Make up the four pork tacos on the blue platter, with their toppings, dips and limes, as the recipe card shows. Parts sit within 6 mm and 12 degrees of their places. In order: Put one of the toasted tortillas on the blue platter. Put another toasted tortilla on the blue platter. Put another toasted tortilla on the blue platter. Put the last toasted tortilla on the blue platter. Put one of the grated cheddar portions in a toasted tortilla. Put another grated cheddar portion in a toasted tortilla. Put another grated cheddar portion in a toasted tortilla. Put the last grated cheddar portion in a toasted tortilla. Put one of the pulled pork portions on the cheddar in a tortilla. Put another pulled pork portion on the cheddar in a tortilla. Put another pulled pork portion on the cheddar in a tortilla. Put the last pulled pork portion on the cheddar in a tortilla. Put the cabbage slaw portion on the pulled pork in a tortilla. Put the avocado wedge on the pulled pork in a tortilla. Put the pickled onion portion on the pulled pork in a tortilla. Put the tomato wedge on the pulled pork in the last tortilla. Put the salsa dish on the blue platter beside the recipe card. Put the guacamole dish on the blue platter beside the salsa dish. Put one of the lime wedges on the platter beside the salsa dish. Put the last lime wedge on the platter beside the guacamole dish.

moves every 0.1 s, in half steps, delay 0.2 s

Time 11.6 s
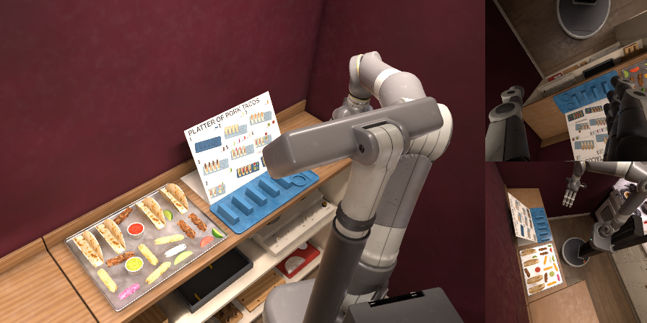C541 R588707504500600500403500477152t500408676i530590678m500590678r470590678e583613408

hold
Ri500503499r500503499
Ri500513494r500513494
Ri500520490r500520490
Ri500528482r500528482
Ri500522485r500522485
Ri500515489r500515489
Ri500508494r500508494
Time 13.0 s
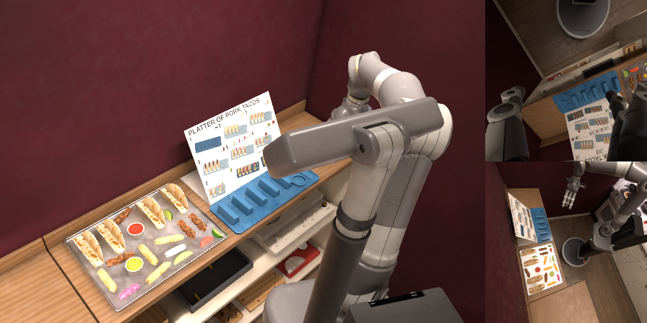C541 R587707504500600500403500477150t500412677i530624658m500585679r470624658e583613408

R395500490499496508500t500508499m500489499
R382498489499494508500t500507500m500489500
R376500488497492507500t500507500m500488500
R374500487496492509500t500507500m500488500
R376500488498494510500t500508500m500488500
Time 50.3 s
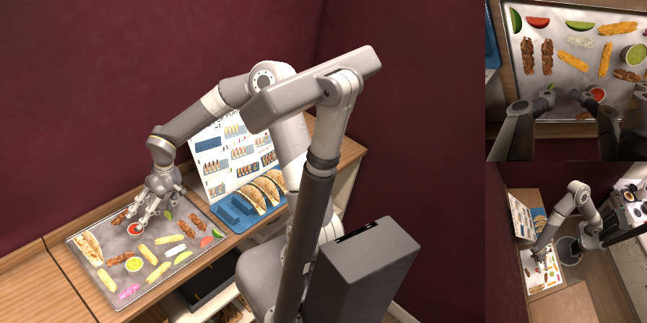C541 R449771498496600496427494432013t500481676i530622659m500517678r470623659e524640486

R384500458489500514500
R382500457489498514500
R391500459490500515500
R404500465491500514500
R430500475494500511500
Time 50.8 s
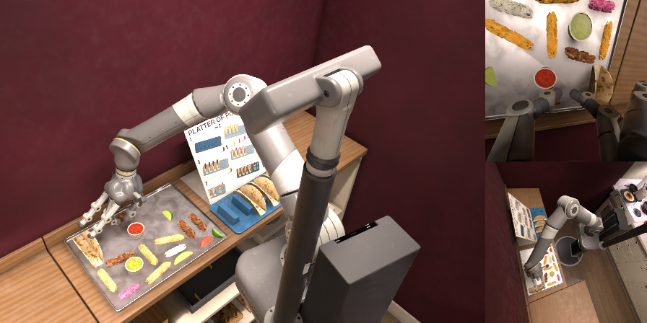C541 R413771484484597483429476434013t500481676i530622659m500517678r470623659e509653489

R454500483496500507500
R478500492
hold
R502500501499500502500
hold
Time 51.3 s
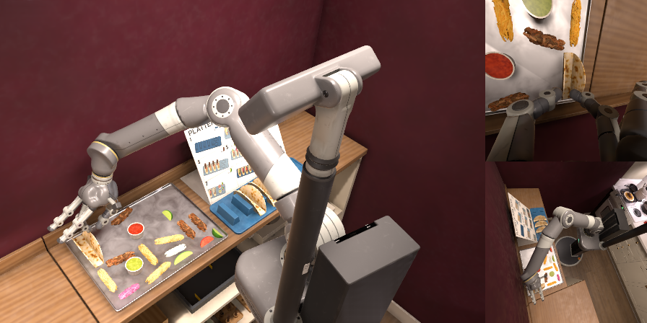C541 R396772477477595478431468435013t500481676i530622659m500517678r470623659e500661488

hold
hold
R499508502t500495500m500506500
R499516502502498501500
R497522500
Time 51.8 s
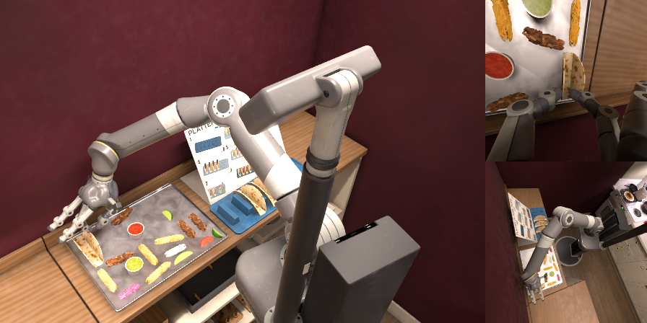C541 R396772477476594477431467435013t500481676i530622659m500517678r470623659e500661489

R496522499
R494526498
R494528495
R494526495
R495520496
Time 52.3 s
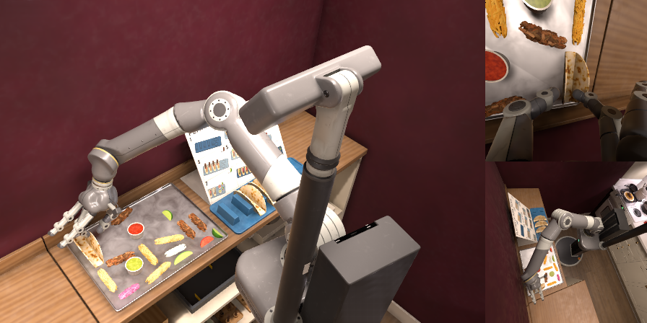C541 R395777477476594477432467435023t500476676i530622659m500522678r470623659e498665489

R497510497
hold
hold
R503500500501498498500
hold
R500500500500500500500
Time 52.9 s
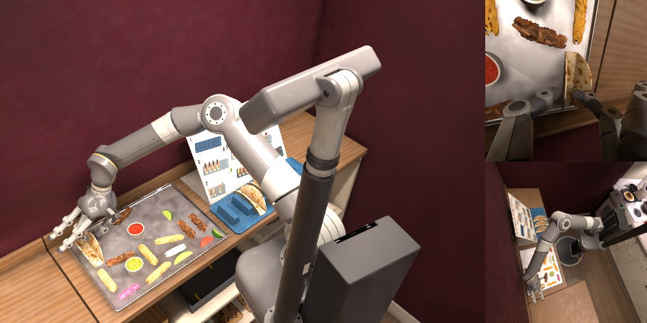C541 R393782476476594478432467435024t500476676i530622659m500522678r470623659e496667489

Rt500506500i500502498m500495500r500502498
Rm500494500
Rt500506500
Rt500506500i500503497m500494500
Rt500506500m500494500
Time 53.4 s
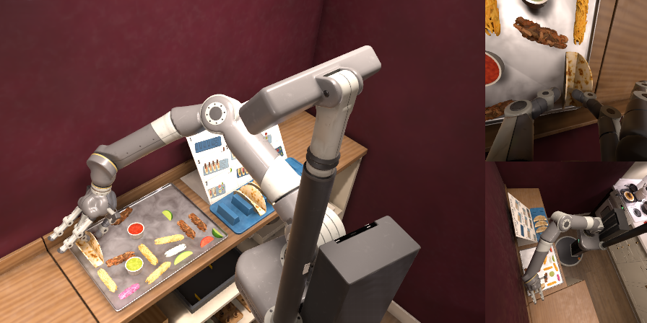C541 R394782476477595478432468434020t500478676i530622659m500521678r470623659e496667489

Rt500506500m500494500
Rt500506499m500494499
Rt500506499m500494499
Rt500504498i500503497m500495498r500502498
Rt500505497i500500499m500491496r500499500
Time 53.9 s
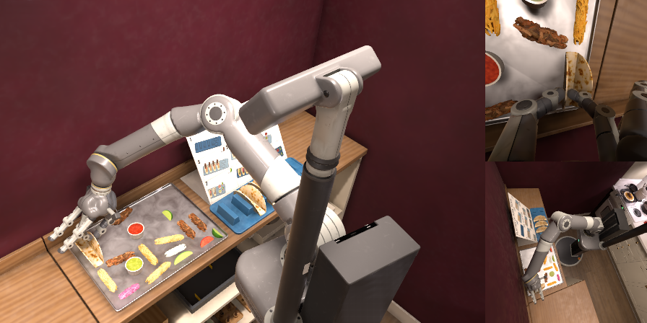C541 R394782476477595478432468434002t500487676i530621660m500511678r470622659e496667489

Rt500507496i500496503m500488494r500495504
Rt500507497i500493505r500492506
Ri500494504r500493505
R500496500i500496503m500490496r500496503
R501488498t500505498m500492497r500499501
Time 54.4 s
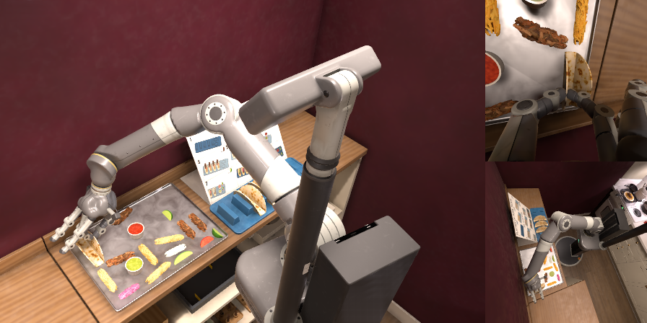C541 R394782476477595478432468434000t500489675i530613666m500509677r470614666e496668489

R501476498i500502499m500493497
R504456501500502500500
R512440505500508500500t500504499i500501499m500494498r500501499
R541438513500532500500i500502499r500502499e549432491
R573448522500558500500i500502498r500503498
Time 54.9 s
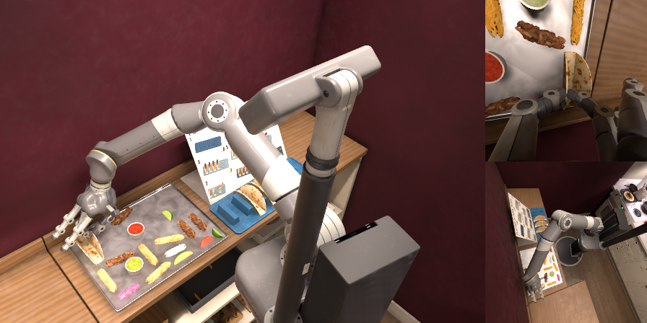C541 R394776476476595478432468435000t500488675i530608670m500510678r470608670e497664488

R596464528500574500500i500500499r500501499
R602482530498582499500r500501499
R604494531498584499500i500497502r500502499
R605500533498586499500t500503499i500495503r500499500
R607500531500586497500
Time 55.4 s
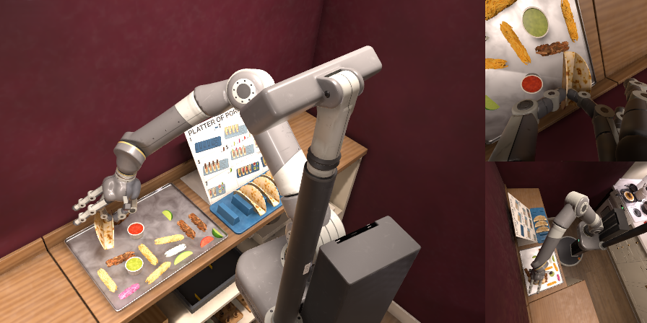C541 R414765482468595494408467480000t500488676i530609669m500510678r470610669e514639479

R604498531500586497500i500498501r500498501
R598498532501584498500r500497502
R597500531501582498500r500496502
R598500532501582498500
R601500535501586496500
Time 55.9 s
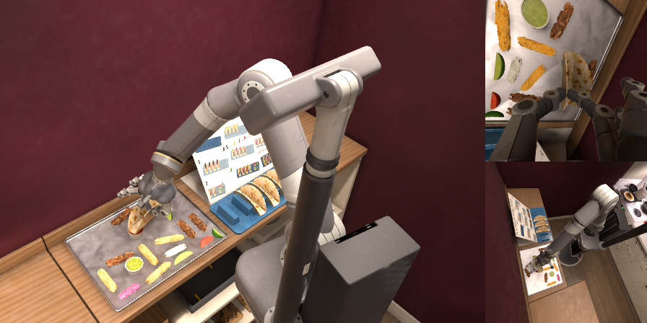C541 R442765492473595518423468555000t500488676i530605671m500510678r470609669e518623454

R604500537501590496500
R609502538501592496500
R610502539503594497500
R609502541503594497500
R606504538501590496500
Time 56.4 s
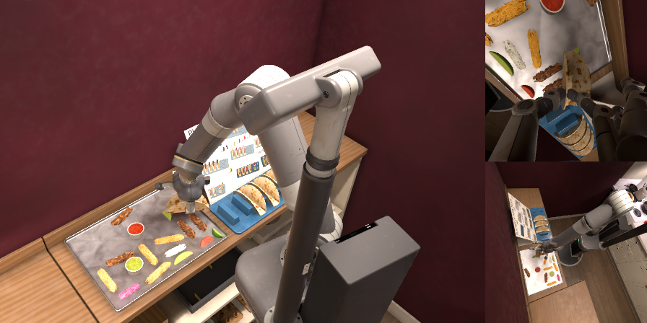C541 R472765501495595531489469594000t500488676i530605671m500510678r470605671e517619440

R599506538501584496500
R584510533500570497500
R559512523500550497500
R535512514500530497500
hold
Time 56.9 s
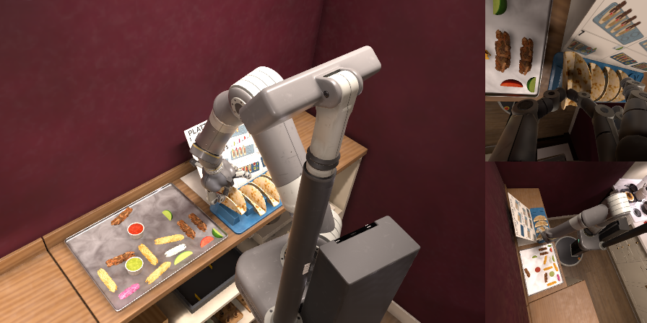C541 R498766511518595526556468576000t500488676i530605671m500510678r470605671e514621442

R503502503501502498500
R500500500
hold
hold
R500516500
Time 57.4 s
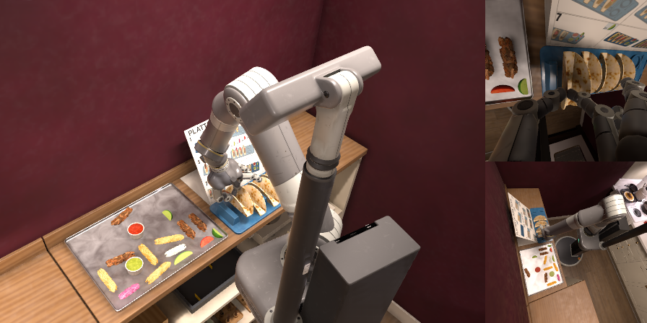C541 R504768513524595522570468564000t500488676i530605671m500510678r470605671e512623444

R500532503501500498500
R500542503
R500542500500500500500
R501532498
R500520500
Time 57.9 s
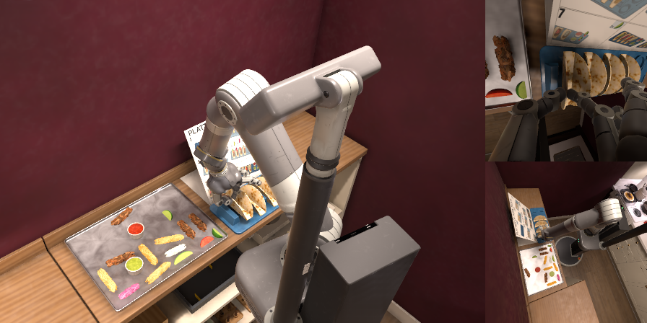C541 R504774513525594522569467564000t500488676i530605671m500510678r470605671e507626446

R500510500
hold
hold
Rt500503499m500496498
Rt500501500m500499500
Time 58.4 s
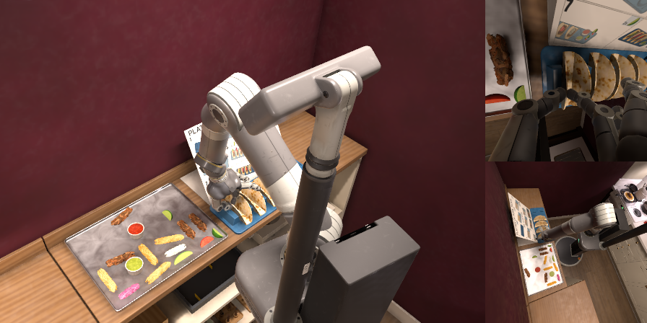C541 R504779513524594522569467564000t500488676i530605671m500510678r470605671e503629449

Rt500499500m500501500
Rt500498500m500502500
Rt500496500m500503500
Rt500496500m500505500
Rt500494500i500510494m500505500r500510494
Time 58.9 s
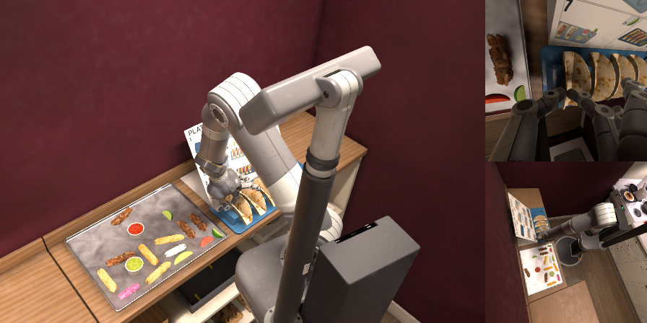C541 R504779513524594522570467564000t500487676i530605671m500511678r470605671e503629449

Rt500494499i500514490m500504500r500513491
Rt500497500i500515489r500514490
Ri500511491r500511491
R498498499t500501500i500507494r500508494
R497490497i500504496
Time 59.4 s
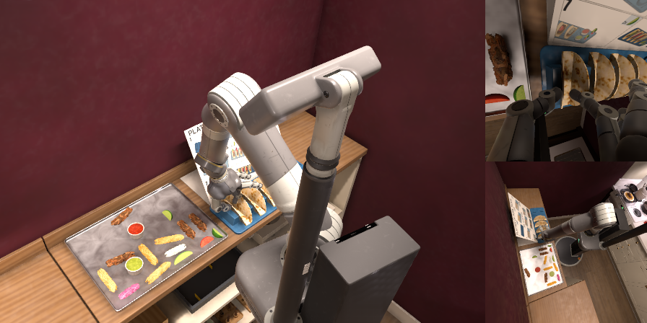C541 R505779513524594522570467564013t500480676i530617663m500516678r470616664e503629449

R495482496r500503498
R494478495i500502499
R494478495
R495486496
R498494499
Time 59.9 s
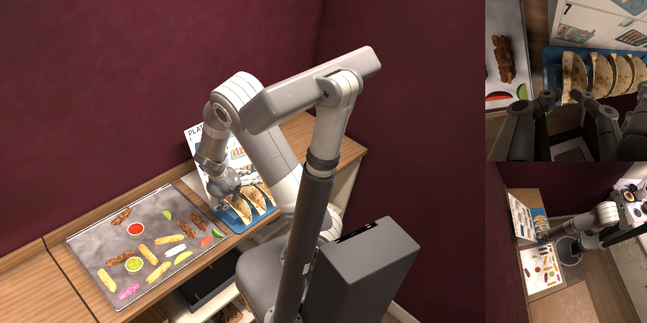C541 R504776513524594522570467564013t500480676i530624657m500517678r470625657e505627446

hold
R502500501
hold
hold
R489500488499500502500t500492500m500508500
R476500472497498503500t500484500m500517500
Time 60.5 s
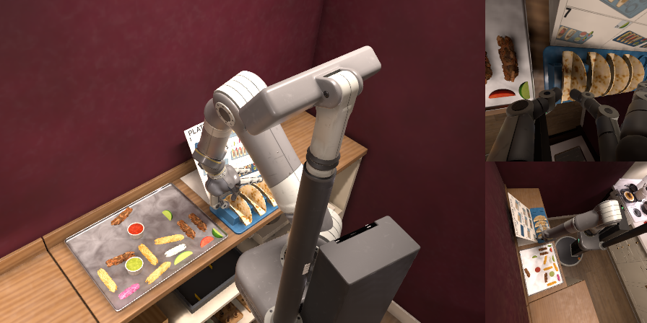C541 R503774512524594522570467564013t500481676i530624658m500517678r470625657e506626445

R459498453495496506500t500476500m500524500
R441500436494494508500t500472500m500527500
R429500423491494508500t500471500m500528500e510488482
R421500414490492510500t500477499m500522499
R421498414490492510500
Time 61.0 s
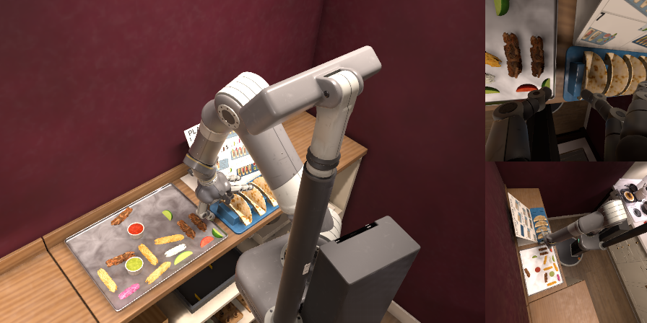C541 R492774500519596519569473567063t500457676i530624658m500543679r470625657e507625441

R421500411488492511500
R421500411488492511500m500502500
R419502412488492511500t500498500
R419506412488494511500
R421510414487494510500
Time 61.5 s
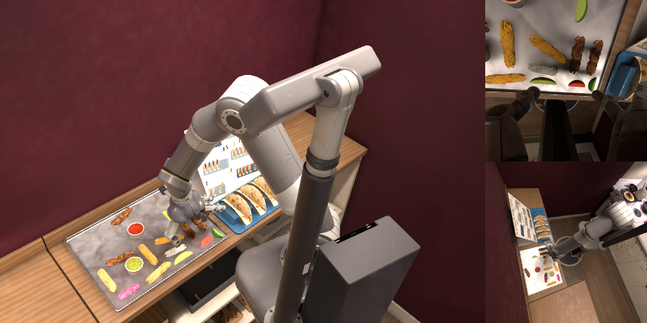C541 R470774475509599511565485574099t500438676i530624658m500560678r470625657e508623436

R427516422488494508500
R438522433491494508500
R457526454492496506500
R478526477
R491516492497498503500
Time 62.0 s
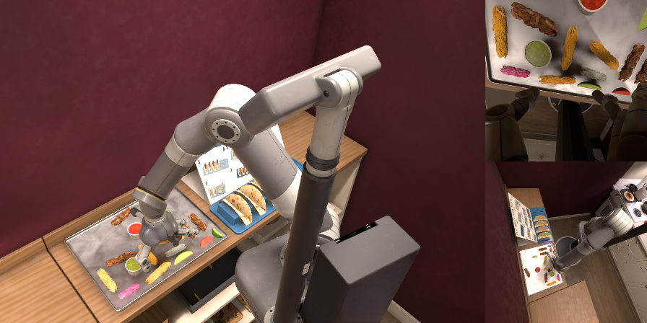C541 R451778454502600503562497579100t500438676i530624658m500560678r470625657e502626432

R498506499
hold
hold
hold
R502514501
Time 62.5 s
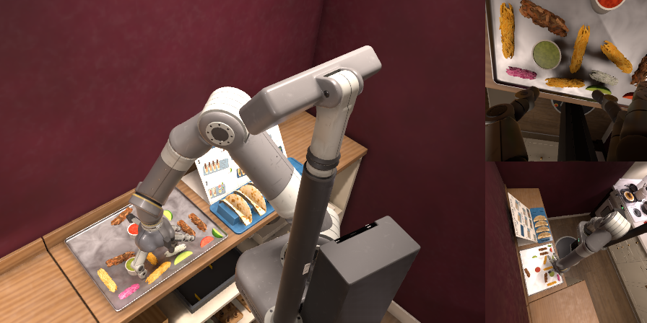C541 R449781452501600501561499579100t500438676i530624658m500560678r470625657e498629433

R502530501
R500542500
R500546500
R501536498
R502522501
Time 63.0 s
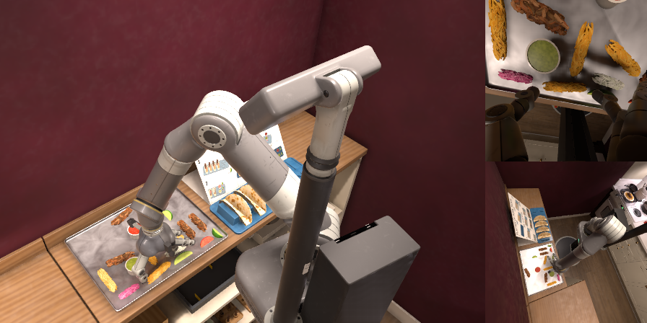C541 R449788452501600501561499579100t500438676i530624658m500560678r470625657e495632434

hold
R500502500
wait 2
R502502501
hold
R500502500
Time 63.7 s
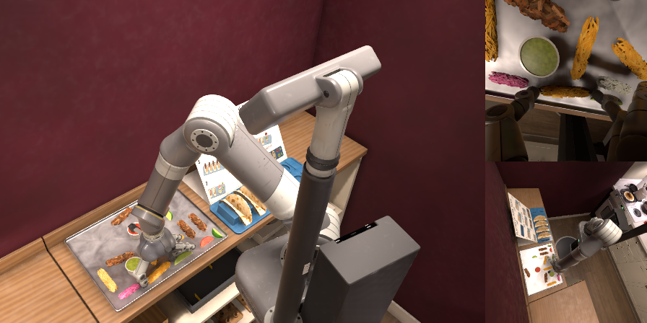C541 R449793452500600501561499579099t500438676i530624658m500560678r470625657e491635435

hold
hold
Rt500506500m500495500
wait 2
Rm500494500
hold
Rt500498500m500494500
Rt500500501m500497500
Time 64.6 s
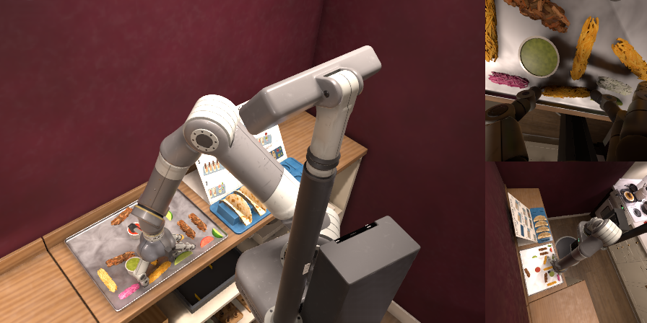C541 R449793452500600501561499579091t500441676i530624658m500556678r470625657e491635435

Rt500503500i500498501m500493500r500498502
Rt500505500i500495504m500493500r500495504
Rt500506500i500494505m500492500r500493506
Ri500497502m500492500r500494505
Rt500506500i500499500m500491500r500493505
hold
R502496501i500503498r500496503
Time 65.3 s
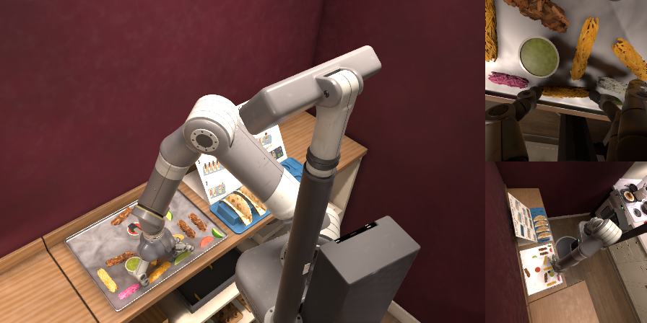C541 R449793452500600501561499579089t500442676i530615665m500554678r470619662e491635435

R502486501t500506500i500504497r500494504
R500466500i500504497r500494504
R500442500i500501499
R506426505500502500500i500498501m500491500r500496502
R517420514500508500500i500497502r500496502
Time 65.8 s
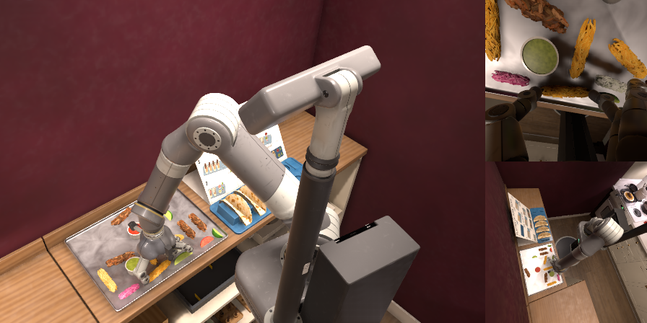C541 R449789452500600501561499579088t500442676i530614666m500553678r470610668e493633434

R537432536500518500500i500496503r500496502
R561452564498530499500i500495503
R579474583498540499500
R587488590498544499500i500499501
R588496588501544498500i500498501
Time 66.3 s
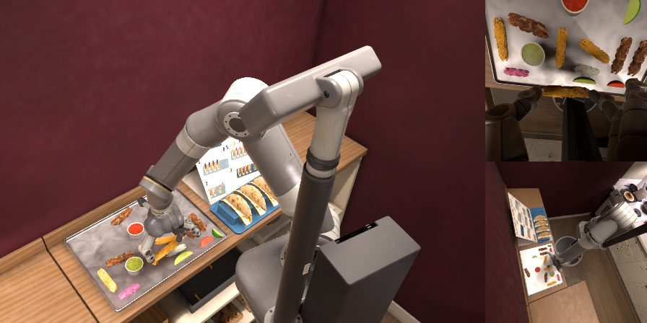C541 R457771460500600501571500570088t500442676i530610669m500553678r470604671e509622433

R588500588501544498500
R588502588501544498500i500501499
R588500591501544498500i500499500
R588500591500544500500
R588500588500544500500
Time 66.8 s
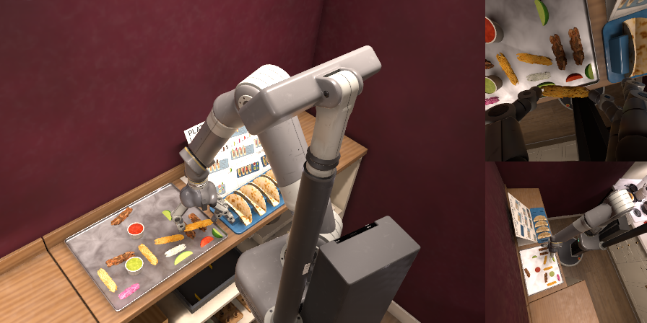C541 R481769485500600500594500535088t500442676i530606671m500553678r470604672e518619442

R589500590500544497500i500498501
R588500588500544497500e510512547
R587500590501544498500
R588502591501544498500
R588502588500544500500
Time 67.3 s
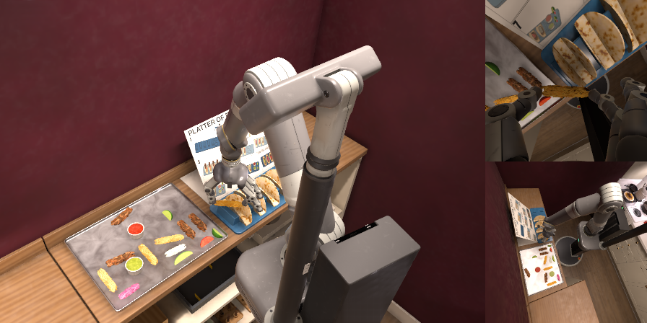C541 R505769510500600499600499493088t500442676i530604671m500553678r470604672e522621453

R588502588501544498500
R588502588501544498500
R587506590501544498500
R583510587503542500500
R576516578502538501500
